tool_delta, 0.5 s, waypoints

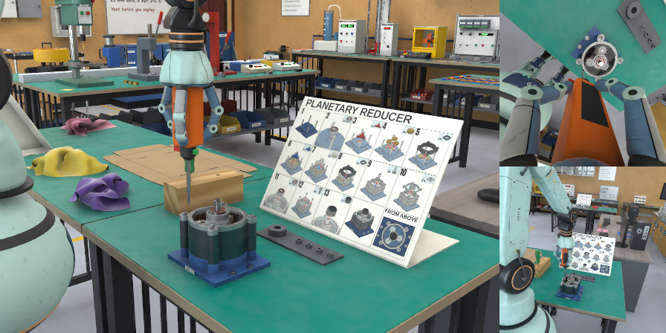R -110 201 914, -1 100 0, 80 1 -60, 40, tips 0 -24 145, 24 16 146, -27 14 145. Base. Camera 452, 0 27 96, 100 0 0

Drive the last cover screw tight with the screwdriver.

R486565499500499530485t500513494i459489474m537485478 B501500500
